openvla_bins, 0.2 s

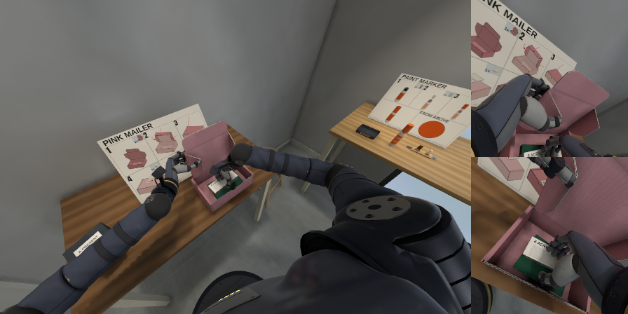R -50 109 694, 4 81 58, -64 -43 64, 45, tips 15 17 124, 21 79 125, 4 75 125, -12 78 122, -27 79 110. L -167 5 618, 66 -36 66, 74 50 -46, 47, tips 17 -14 125, 21 -77 125, 4 -76 125, -13 -77 122, -27 -80 109. Base. Camera 648, 0 -68 -74

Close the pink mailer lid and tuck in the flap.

128 128 128 128 128 128 137 128 128 128 127 127 128 128 130 128 128 128 128 128 128 128 128 128 128 128 128 128 117 128 127 128 128 128 128 128 128 128 128 128 128 128 128 128 128 128 128
